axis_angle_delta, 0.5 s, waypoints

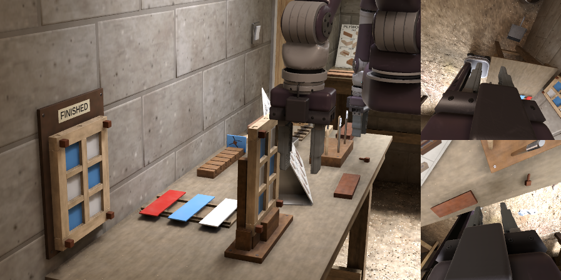R 231 -509 143, 0 2 -100, -18 -98 -2, 42. L 158 650 386, 0 -1 -100, 100 -1 0, 40. Base. Camera -71 1645 710, 35 -90 -27, -93 -36 1

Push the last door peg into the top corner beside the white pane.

right position: -1.9 -12.5 -7.1; rotation: -1.00 -0.06 0.06 0.7
left position: 0.0 -0.1 0.0
base: 0.0 0.0 0.0
